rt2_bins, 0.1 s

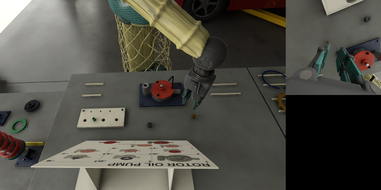R 853 -187 123, -2 1 -100, -88 -47 1, 30. Base. Camera 1091 -475 632, -55 20 -81, 42 91 -6

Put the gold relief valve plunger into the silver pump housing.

0 135 129 117 128 127 130 187 128 128 128
